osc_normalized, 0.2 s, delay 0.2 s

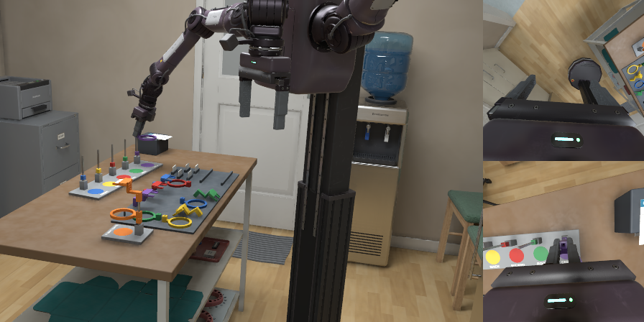R 229 -800 143, 21 -26 -94, -79 -62 -1, 13. L 424 374 459, 0 0 -100, 0 -100 0, 110. Base. Camera 1001 1205 661, -52 -81 -28, -85 53 5

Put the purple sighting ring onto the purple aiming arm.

[0.000, -0.005, -0.145, 0.000, 0.000, 0.000, 1.00, 0.000, 0.000, 0.000, 0.000, 0.000, 0.000, -1.00, 0.000, 0.000, 0.000]
